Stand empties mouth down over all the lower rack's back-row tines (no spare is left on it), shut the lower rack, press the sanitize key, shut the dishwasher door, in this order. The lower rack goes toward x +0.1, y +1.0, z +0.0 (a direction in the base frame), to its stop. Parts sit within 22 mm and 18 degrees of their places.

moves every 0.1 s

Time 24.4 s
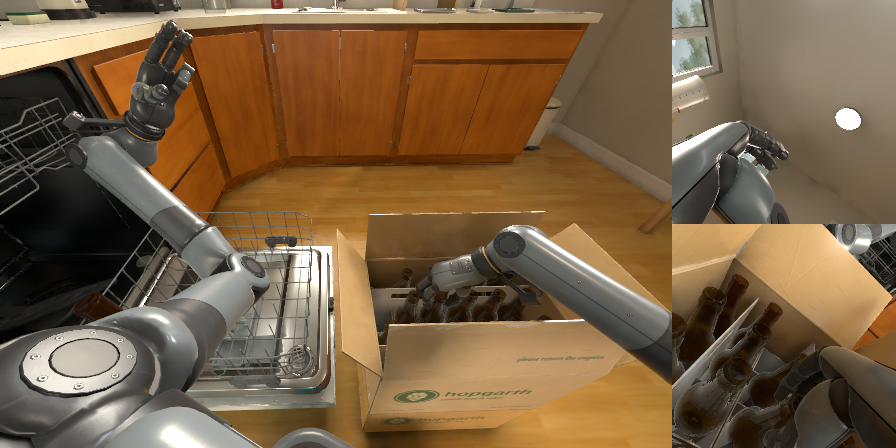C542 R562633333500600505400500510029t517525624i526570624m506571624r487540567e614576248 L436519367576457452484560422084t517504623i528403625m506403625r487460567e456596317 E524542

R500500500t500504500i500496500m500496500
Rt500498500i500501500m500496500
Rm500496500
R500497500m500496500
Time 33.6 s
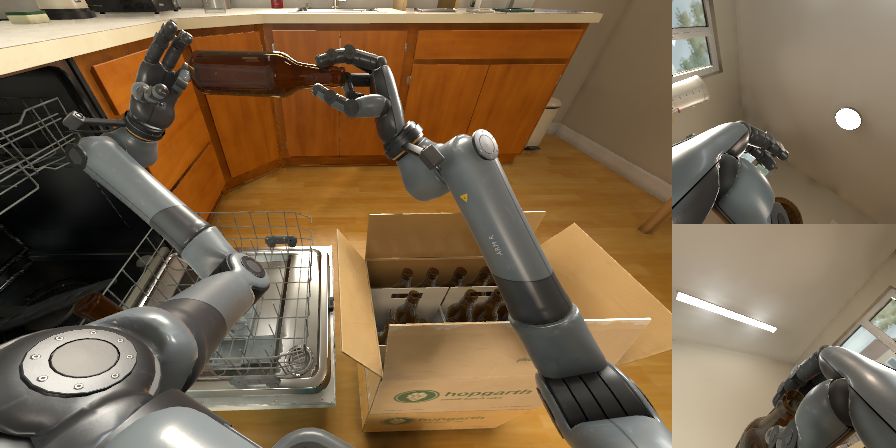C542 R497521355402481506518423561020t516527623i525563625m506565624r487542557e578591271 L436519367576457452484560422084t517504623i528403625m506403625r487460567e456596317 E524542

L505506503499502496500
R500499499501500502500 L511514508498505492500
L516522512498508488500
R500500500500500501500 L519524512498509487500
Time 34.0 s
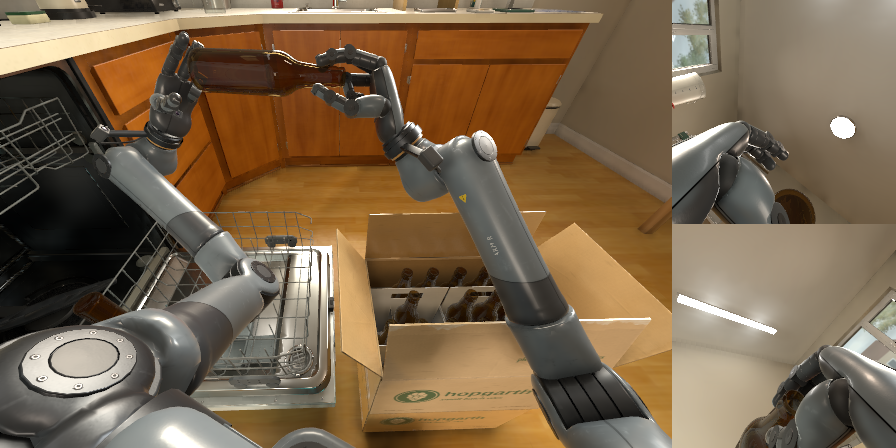C542 R497521355402480506519422560020t516527623i525563625m506565624r487542557e577592271 L440524370568448448485560421084t517504623i528403625m506403625r487460567e462598315 E524542

L522517507497508488500
L522506500498506490500t500496500i500502500m500503500
L522493490499504494500t500494500i499507500m500508500
L520484484t500494500i499511500m500510500
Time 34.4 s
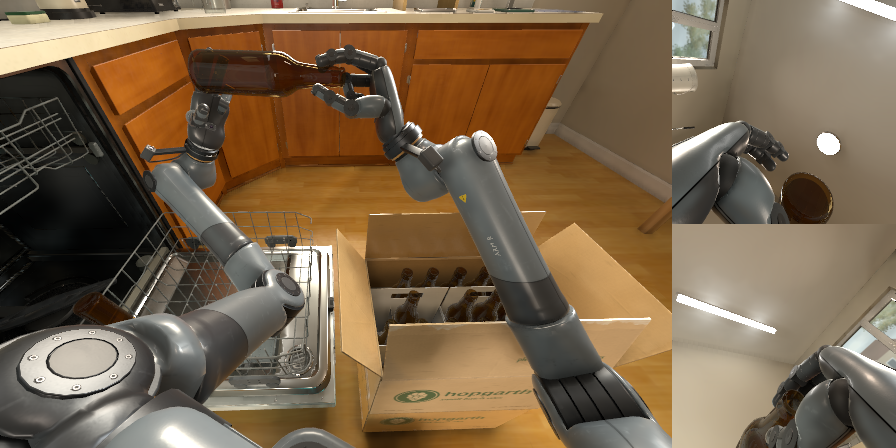C542 R497521355402480506519423561020t516527623i525563625m506565624r487542557e577592271 L449527370555438444487560421078t517500623i528406625m506406625r487460567e474600310 E524542

L515483484t500494500m500505500
L511487488t500494500i500503500m500504500
L506493494r500500499
Lt500487500i500504500m500507499r500500497
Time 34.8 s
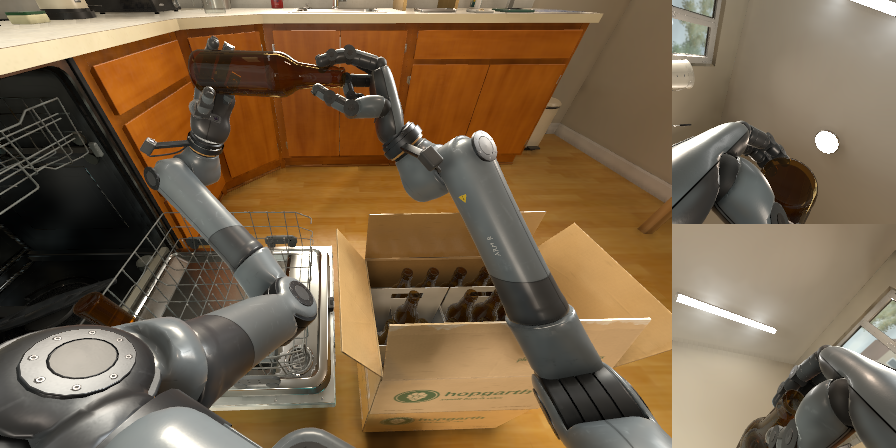C542 R497521355402480506519423560020t516527623i525563625m506565624r487542557e577592271 L454521365555438444487559421063t517493623i527413625m506413625r487460567e478600308 E524542

Lt500496500i500501500m500502500r500500499
Lt500489500i500505500m500505500r500500498
Lt501482498i499509499m500509499r500500497
Lt502470494i499515498m500516497
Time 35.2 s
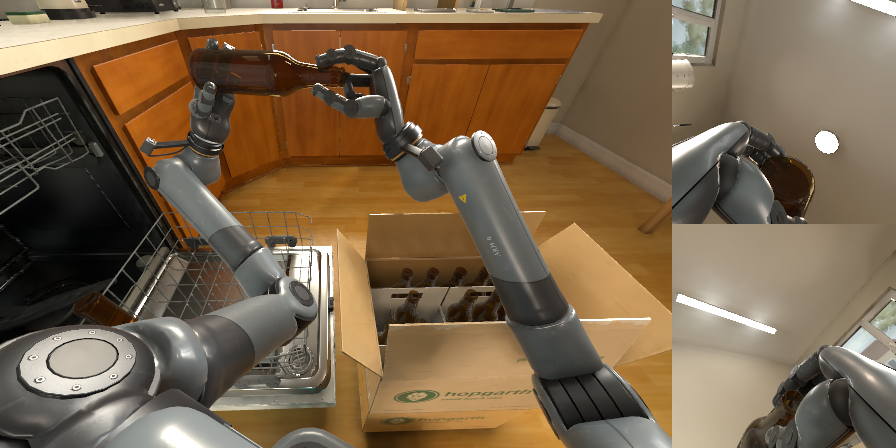C542 R497521355402480506519423560020t516527623i525563625m506565624r487542557e577592271 L454521365555438444487560421052t517486624i527418625m506416625r487460564e478600308 E524542

Lm500517496r500500497
Lt502469492i499516498m500521495r500500497
Lt502469492
Lr500500497
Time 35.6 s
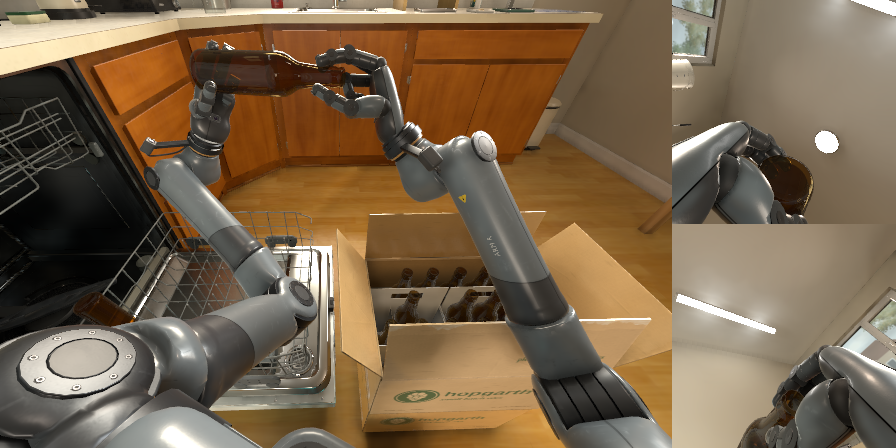C542 R497521355402480506519423560020t516527623i525563625m506565624r487542557e577592271 L454521365555438444487560421049t517485623i527421625m506417624r487460560e478600308 E524542

Lt503468492
hold
R500500499500500500500t504524492i499485495m500489497r500501499 Lr500499498
Rt501508498i500495499m500496499r500501500
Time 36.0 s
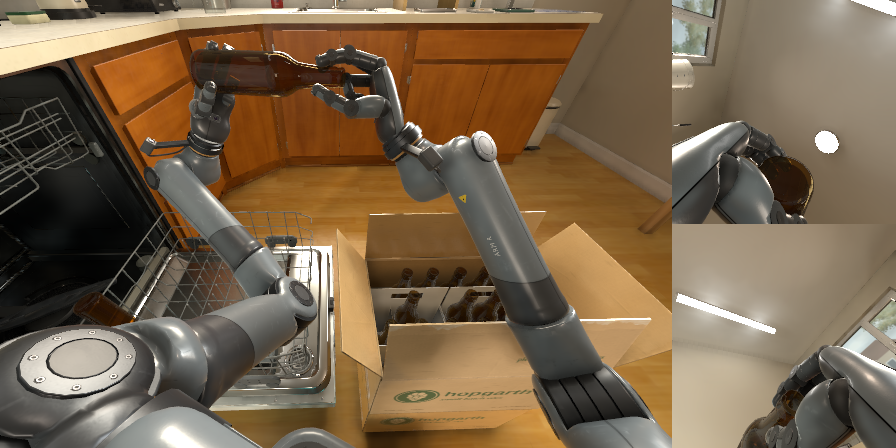C542 R497521355402481506519423560020t516527623i525563625m506565624r487542557e577592271 L454521365555438444487559421049t517485624i526421625m506418624r487459558e478600308 E524542

Rt500499500i500501500m500501500r500499500
R500499500t500499500i500501500r500499501 Lr500498499
Rt500499500i500502500m500502500
Rt500499500i500502500m500502500
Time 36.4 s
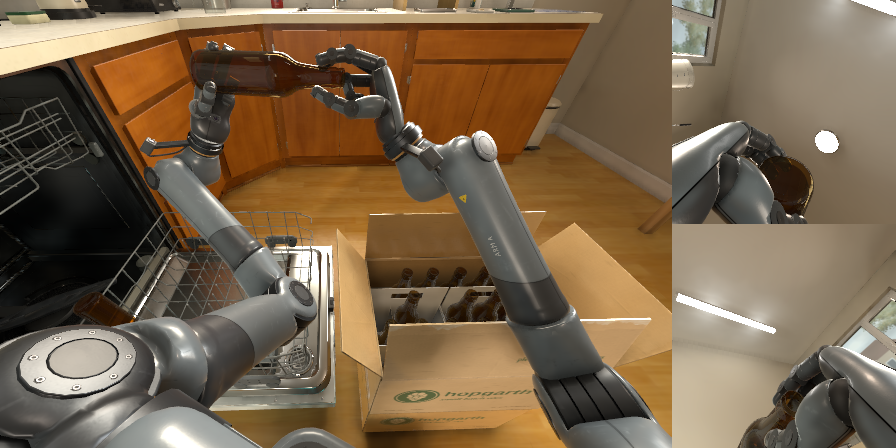C542 R497521355402480506519423560025t516525624i525565626m506567624r487542557e577592271 L453521365555438444486559421049t517485624i526421625m506418624r486457556e478600308 E524542

Rt500496500i501507499m500506500r500500501
Rt501491500i501511499m500511500r500499505
Ri501509499m500509500r500498506
Rt501496500i500504500m500504501r500499506
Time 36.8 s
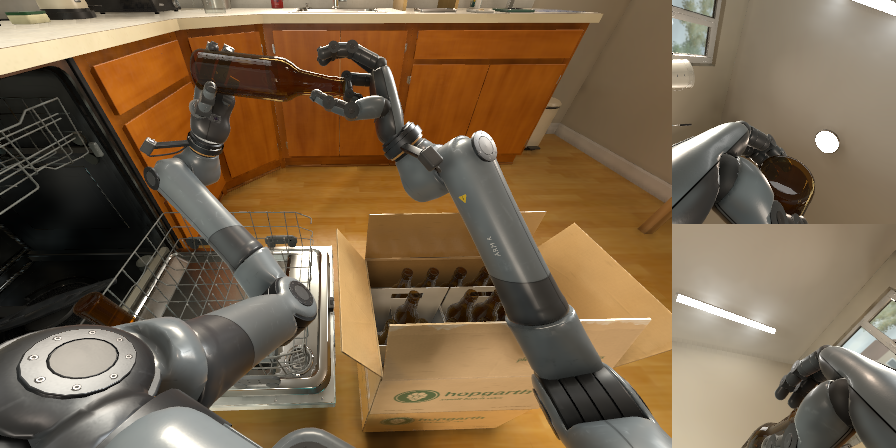C542 R497521355402480506519423560042t516517624i526575625m506577624r487540561e577592271 L454521365555438444486559421049t517485624i526421625m506418624r486457556e478600308 E524542

Rt501500500m500499501r500500505
Rt500502500m500498500
R502500499
R508499498e508498498 L498499500
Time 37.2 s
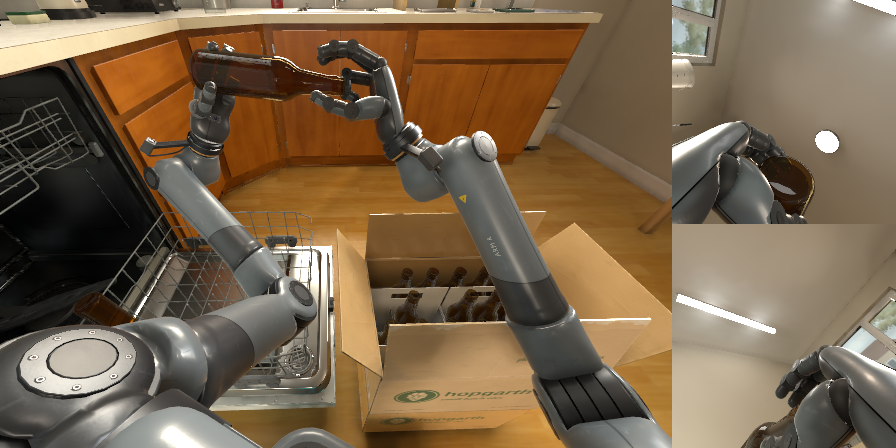C542 R497521355402480506519423560041t517518624i526575625m506576624r487540566e577592271 L454521365555438444486559421049t517485624i526421625m506418624r486457556e478600308 E524542

R515499497 L496499500
R524501494500500497500 L494500501
R529504493500500494500 L492501502
R525509493501501487500 L489505503498497502500
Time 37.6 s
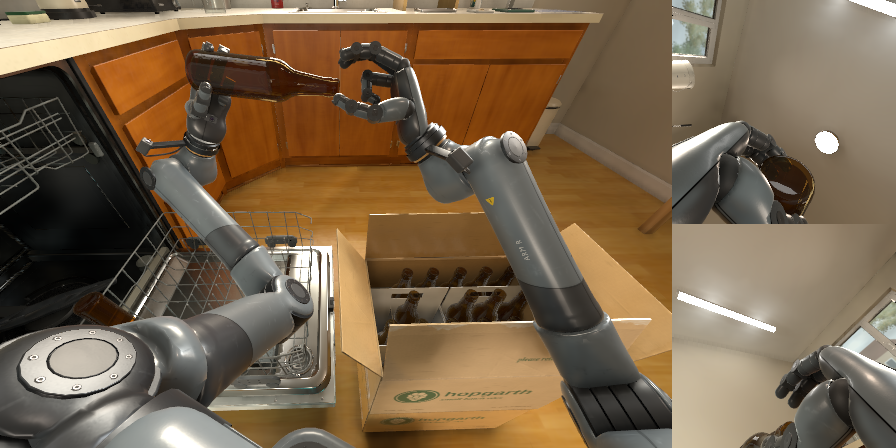C542 R507522353401485506516422560041t517518624i526575625m506576624r487540566e586591267 L451522365555438444486559421049t517485624i526421625m506418624r486457556e476600309 E524542

R516514493502502481500 L486512505494493504500
R511518493502502477500e541467489 L478523510490488506500
R510521494503502475500e537463490 L471530514487484509500
R510522495503501474500 L466534516485481510500
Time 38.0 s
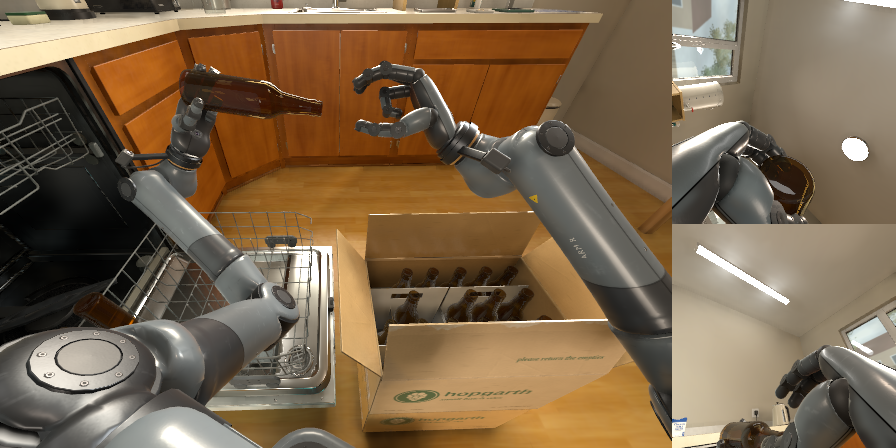C542 R512531350402516510492419558041t517518624i526575625m506576624r487540566e602578263 L442531370569438463495547412049t517485624i526421625m506418624r486457556e469605307 E524542

R511523495503501474500 L466534515485481510500
R513524495504500475500 L467534515486481510500
R514526496505499475500 L468534515486481510500
R516529498506498474500 L467534516485481510500
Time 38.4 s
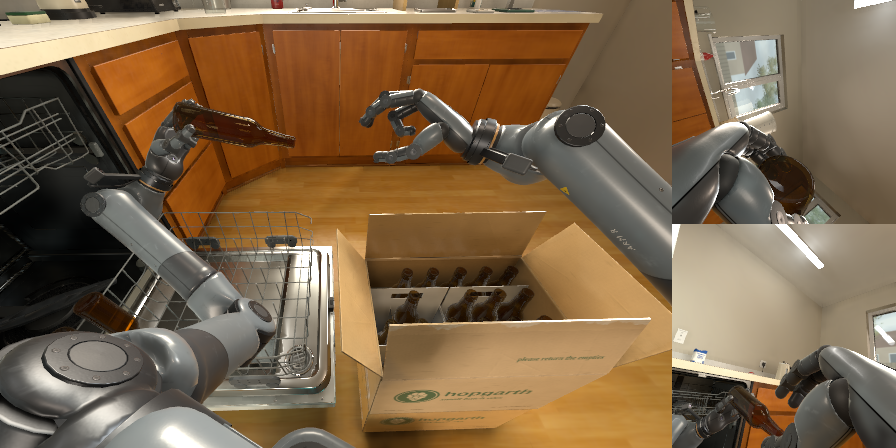C542 R518543349414550512463424553041t517518624i526575625m506576624r487540566e610567259 L428546378584445498515528405048t517485624i526421625m506418624r486457556e458610302 E524542

R518530498506498474500 L467533516485481510500
R520532498506497474500e507481496 L467532516485481510500
R521533499506496475500e506483496 L469532516485482510500
R523534500507494476500e503486499 L468532517485481510500
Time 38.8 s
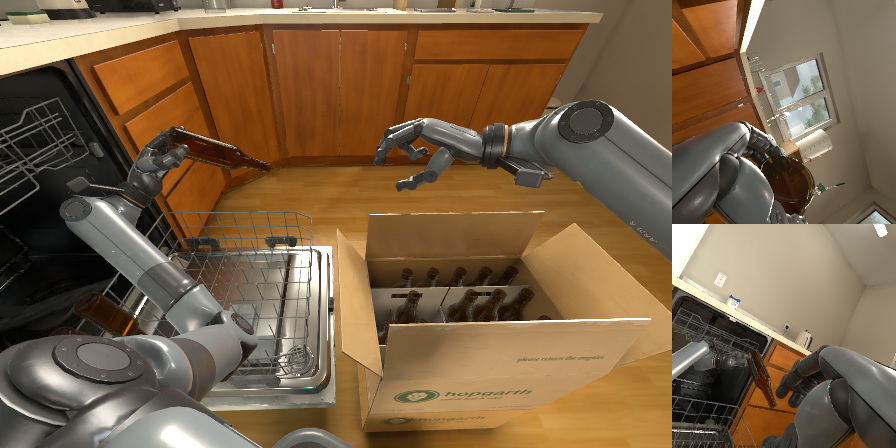C542 R527557348438577515435439545041t517518624i526575625m506576624r487540566e614559257 L414562387587462532538511408048t517485623i526421625m506418624r486457556e450614298 E524542

R525536500507493476500e502491499 L468532518485481510500
R528536500507493476500 L468531518484481510500
R530537500506492476500 L468531518484482510500
R532538500506491477500 L468531518484482510500e494498502
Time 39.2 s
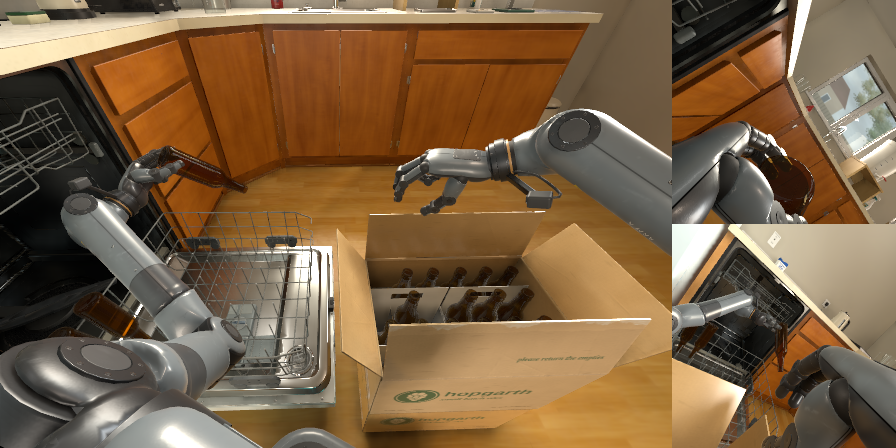C542 R540574348467592518413462531041t517518624i526575625m506576624r487540566e614557256 L399577395578487561561499421048t516485623i526421625m506418624r486457556e445614296 E524542

R533539500506490478500 L468530519484482509500
R535540500506490478500 L468529520484482509500
R535540499505490479500 L467529520483482510500
R529543499503492484500e502503496 L466528520482483510500
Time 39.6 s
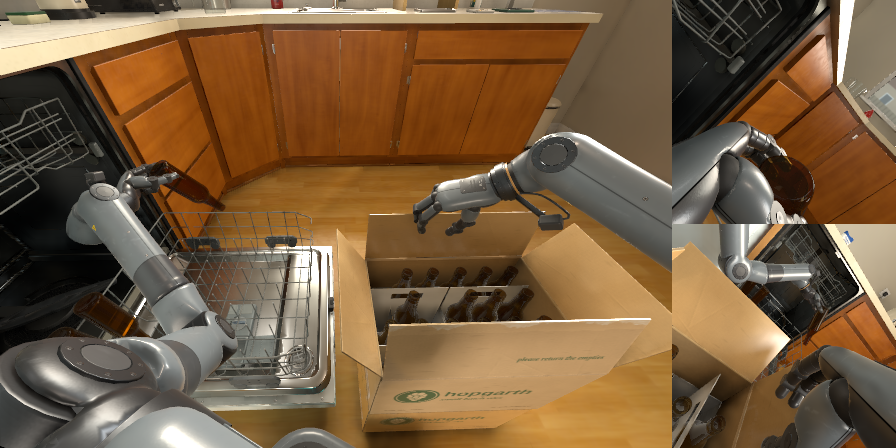C542 R555591349494597524402490515041t517518624i526575625m506576624r487540566e615558255 L384591404560514579580492441048t516485623i526421625m506418624r486457556e442612298 E524542

R520545499502495489500 L466527521482483510500
R510547500501497494500 L465528522482483510500
R502546499 L465528522481484510500
R499535499 L465526522481484510500
